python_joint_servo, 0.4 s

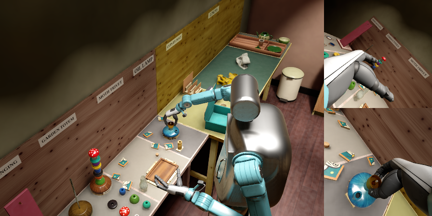R joints 14 66 -29 82 60 -34 13, 456 -503 101, 0 2 -100, 100 -6 -1, 39, tips 15 18 124, 24 73 126, 6 72 126. L joints -23 14 -14 128 27 -6 71, 386 102 296, 51 -86 7, -86 -51 0, 96, tips 15 12 123, 21 -106 124, 4 -106 125. Torso joints 410. Base. Camera 237 1050 1458, 14 -78 -61, -99 -17 -1
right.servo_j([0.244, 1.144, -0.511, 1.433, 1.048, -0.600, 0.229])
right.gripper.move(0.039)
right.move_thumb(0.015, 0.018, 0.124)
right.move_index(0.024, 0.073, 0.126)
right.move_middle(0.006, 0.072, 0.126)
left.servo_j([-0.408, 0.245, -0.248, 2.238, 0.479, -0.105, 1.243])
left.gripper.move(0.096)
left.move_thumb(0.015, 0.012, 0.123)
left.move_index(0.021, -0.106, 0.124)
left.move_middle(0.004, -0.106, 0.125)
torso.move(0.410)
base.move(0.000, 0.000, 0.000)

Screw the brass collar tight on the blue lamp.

right.servo_j([0.189, 1.070, -0.416, 1.527, 0.648, -0.793, 0.765])
right.gripper.move(0.020)
right.move_thumb(0.020, 0.062, 0.108)
right.move_index(0.021, 0.048, 0.118)
right.move_middle(0.005, 0.049, 0.116)
